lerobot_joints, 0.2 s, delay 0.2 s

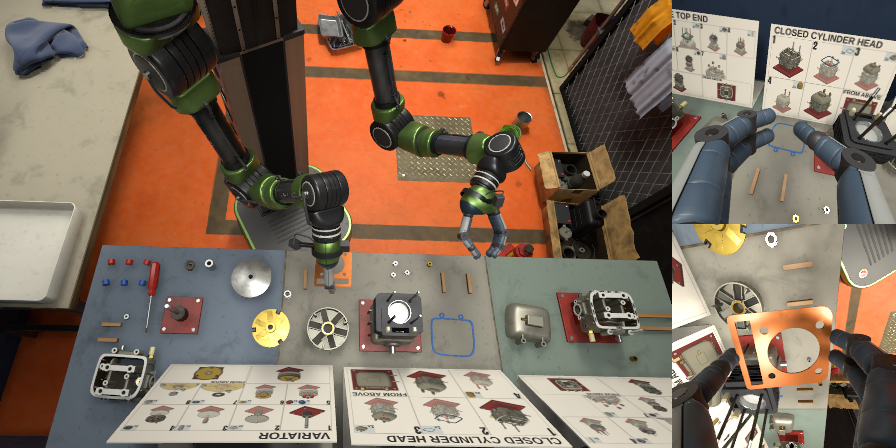R joints -24 14 128 -32 -105 -141, 510 -94 202, 13 7 -99, -85 52 -8, 90, tips 0 -54 145, 12 53 147, -12 53 147. L joints 19 16 111 71 -96 53, 656 223 261, 85 -33 -41, -37 -93 -1, 18, tips 0 18 146, 12 -17 147, -12 -17 146. Torso joints 587. Base. Camera 740 -253 1080, -34 23 -91, 48 88 4
{"right_j1.pos": -23.7, "right_j2.pos": 13.8, "right_j3.pos": 127.7, "right_j4.pos": -32.4, "right_j5.pos": -104.7, "right_j6.pos": -141.5, "right_grip.pos": 72, "right_thumb_x.pos": 0.0, "right_thumb_y.pos": -54.0, "right_thumb_z.pos": 145.4, "right_index_x.pos": 11.5, "right_index_y.pos": 53.3, "right_index_z.pos": 146.6, "right_middle_x.pos": -11.5, "right_middle_y.pos": 53.3, "right_middle_z.pos": 146.8, "left_j1.pos": 19.1, "left_j2.pos": 15.8, "left_j3.pos": 111.3, "left_j4.pos": 71.2, "left_j5.pos": -95.9, "left_j6.pos": 53.0, "left_grip.pos": 14, "left_thumb_x.pos": 0.0, "left_thumb_y.pos": 18.4, "left_thumb_z.pos": 145.7, "left_index_x.pos": 11.5, "left_index_y.pos": -16.8, "left_index_z.pos": 146.8, "left_middle_x.pos": -11.5, "left_middle_y.pos": -16.8, "left_middle_z.pos": 146.4, "t1.pos": 587.3, "forward.pos": 0.0, "left.pos": 0.0, "turn_left.pos": 0.0}

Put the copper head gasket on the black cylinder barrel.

{"right_j1.pos": -24.2, "right_j2.pos": 25.9, "right_j3.pos": 122.2, "right_j4.pos": -33.5, "right_j5.pos": -109.6, "right_j6.pos": -144.8, "right_grip.pos": 60, "right_thumb_x.pos": 0.0, "right_thumb_y.pos": -49.3, "right_thumb_z.pos": 146.4, "right_index_x.pos": 11.5, "right_index_y.pos": 48.8, "right_index_z.pos": 147.4, "right_middle_x.pos": -11.5, "right_middle_y.pos": 48.8, "right_middle_z.pos": 147.3, "left_j1.pos": 19.1, "left_j2.pos": 15.7, "left_j3.pos": 111.4, "left_j4.pos": 71.2, "left_j5.pos": -96.0, "left_j6.pos": 53.0, "left_grip.pos": 14, "left_thumb_x.pos": 0.0, "left_thumb_y.pos": 18.4, "left_thumb_z.pos": 145.7, "left_index_x.pos": 11.5, "left_index_y.pos": -16.7, "left_index_z.pos": 146.9, "left_middle_x.pos": -11.5, "left_middle_y.pos": -17.0, "left_middle_z.pos": 146.3, "t1.pos": 587.3, "forward.pos": 0.0, "left.pos": 0.2, "turn_left.pos": 0.0}
